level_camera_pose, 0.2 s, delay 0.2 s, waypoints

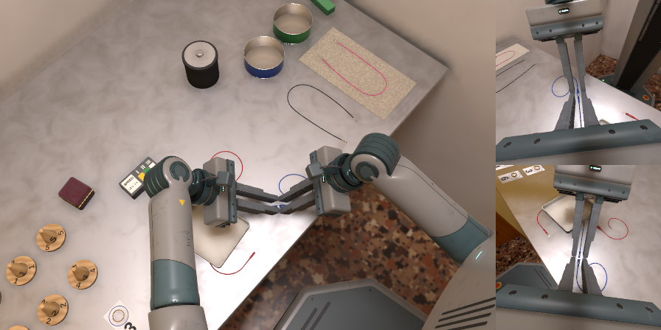R 75 954 327, -53 85 -3, -6 0 100, 16. L 43 953 326, 75 66 4, 6 0 -100, 16. Camera 970, -1 92 40, 100 1 0
R519738332447585497494500600016 L511738331575566504506500400016

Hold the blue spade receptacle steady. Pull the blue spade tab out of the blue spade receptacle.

R519739332446584497494500600004 L511739331575566505507500400000
